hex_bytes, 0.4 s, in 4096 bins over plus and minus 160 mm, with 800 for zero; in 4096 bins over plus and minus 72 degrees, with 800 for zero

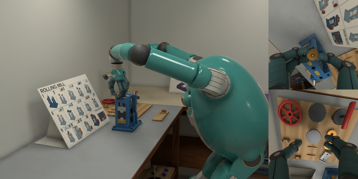R -100 451 2017, 0 100 0, 99 0 -15, 62, tips 0 -40 145, 12 39 146, -12 39 146. L -89 397 1607, 1 100 0, -60 1 80, 19, tips 0 19 129, 12 -18 131, -12 -16 130. Base. Camera 1369, 0 22 98, 100 1 0

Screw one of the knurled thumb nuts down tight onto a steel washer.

8008008008008008008198008008008008008008008008008028068008027FEDA3F96800800800800800800800800800800800800
